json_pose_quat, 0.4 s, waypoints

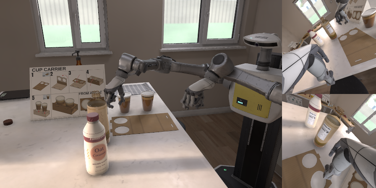R 830 -319 111, -4 3 -100, 99 10 -4, 20, tips 16 25 122, 17 75 124, 6 47 80, -11 43 71. L 601 -26 143, 5 -3 -100, -96 26 -5, 19, tips 16 -25 122, 17 -74 124, 7 -47 80, -11 -44 71. Base. Camera 1289 545 540, -54 -76 -35, -81 58 -1
{"right": {"position": [0.830, -0.319, 0.111], "rotation": [0.027, -0.670, -0.741, 0.002], "gripper": 0.020, "thumb": [0.016, 0.025, 0.122], "index": [0.017, 0.075, 0.124], "middle": [0.006, 0.047, 0.080], "ring": [-0.011, 0.043, 0.071]}, "left": {"position": [0.601, -0.026, 0.143], "rotation": [0.010, -0.607, 0.794, -0.026], "gripper": 0.019, "thumb": [0.016, -0.025, 0.122], "index": [0.017, -0.074, 0.124], "middle": [0.007, -0.047, 0.080], "ring": [-0.011, -0.044, 0.071]}, "base": [0.000, 0.000, 0.000]}

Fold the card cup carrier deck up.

{"right": {"position": [0.841, -0.321, 0.076], "rotation": [0.035, -0.803, -0.596, 0.002], "gripper": 0.017, "thumb": [0.016, 0.028, 0.122], "index": [0.017, 0.074, 0.124], "middle": [0.007, 0.047, 0.080]}, "left": {"position": [0.588, -0.114, 0.093], "rotation": [0.012, -0.561, 0.827, -0.042], "gripper": 0.017, "thumb": [0.016, -0.028, 0.123], "index": [0.017, -0.074, 0.123], "middle": [0.007, -0.047, 0.081]}}
